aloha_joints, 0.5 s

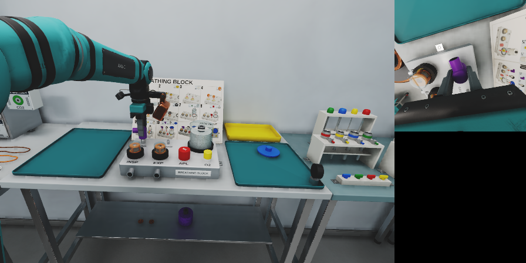R joints 24 7 96 0 77 86, 669 -265 102, 0 0 -100, 94 -33 0, 31. Camera -76 -241 436, 86 -29 -41, -30 -95 4
[0.411, 0.119, 1.674, 0.004, 1.346, 1.494, 0.28]

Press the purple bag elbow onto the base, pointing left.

[0.411, 0.126, 1.710, 0.004, 1.304, 1.572, 0.00]
